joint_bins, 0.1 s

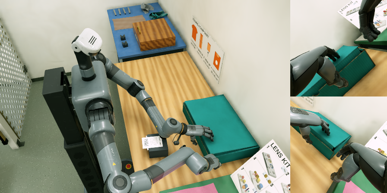R joints -2 79 -15 111 78 -39 11, 526 -375 112, -2 20 -98, 97 24 2, 58, tips 16 10 124, 27 84 125, 6 84 125, -16 84 121. L joints 48 -1 -75 67 -21 -62 89, 583 -220 96, 45 -11 -88, -86 19 -47, 78, tips 17 0 124, 28 -95 125, 6 -95 124, -17 -91 121. Torso joints 696. Base. Camera 150 -935 1214, 12 71 -69, 97 -23 -6

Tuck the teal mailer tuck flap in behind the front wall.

128 128 128 128 128 128 128 153 128 128 128 128 128 128 128 128 128 128 128 128 128 127 128 126 128 129 128 202 128 128 128 128 128 128 128 128 128 128 128 128 128 128 128 128
